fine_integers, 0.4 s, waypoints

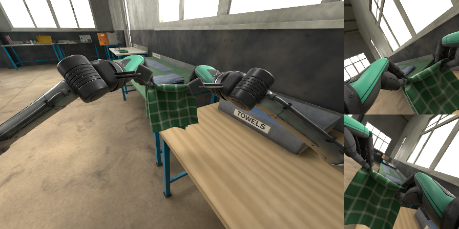R 618 -63 273, 59 30 -75, 75 12 65, 0, tips 20 44 123, 20 58 127, 3 50 124, -13 47 122, -27 49 110. L 613 75 304, 63 -29 -72, -74 8 -67, 0, tips 17 -40 125, 20 -54 127, 4 -49 125, -13 -47 122, -27 -49 109. Base. Head 0 20. Camera 187 0 444, 85 0 -53, 0 -100 0
61826,-6340,27301,16603,21107,9302,0,2026,4362,12279,2025,5815,12697,328,5022,12410,-1266,4726,12160,-2730,4921,10954,61306,7500,30359,-16820,20444,-9561,0,1726,-3974,12510,1983,-5399,12662,443,-4903,12545,-1277,-4699,12184,-2719,-4879,10903,0,0,0,10,3524

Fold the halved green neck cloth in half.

65534,-6033,26244,15635,21917,9632,0,2031,7515,10483,1952,3227,11527,473,4264,12004,-1264,4788,12158,-2722,4917,10954,64177,7812,29250,-17655,19437,-9236,0,1727,-6002,11761,1947,-3786,12046,474,-4417,12312,-1280,-4716,12193,-2713,-4876,10903,-1,-10,1,11,3538
